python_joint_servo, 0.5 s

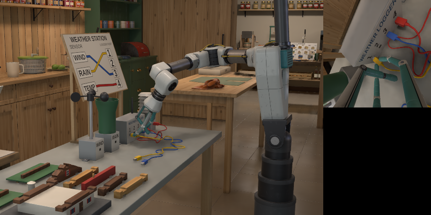R joints 94 31 -100 99 -125 69 74, 658 -47 814, 54 1 -84, -84 -5 -54, 41, tips 0 53 154, 12 6 202, -13 6 201. Torso joints 284. Base. Camera -299 1773 1305, 41 -90 -18, -91 -41 1
arm.servo_j([1.639, 0.547, -1.740, 1.730, -2.185, 1.207, 1.292])
arm.gripper.move(0.041)
arm.move_thumb(0.000, 0.053, 0.154)
arm.move_index(0.012, 0.006, 0.202)
arm.move_middle(-0.013, 0.006, 0.201)
torso.move(0.284)
base.move(0.000, 0.000, 0.000)

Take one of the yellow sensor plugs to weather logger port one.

arm.servo_j([1.638, 0.544, -1.738, 1.713, -2.184, 1.200, 1.280])
arm.gripper.move(0.043)
arm.move_index(0.019, 0.011, 0.202)
arm.move_middle(-0.020, 0.011, 0.202)
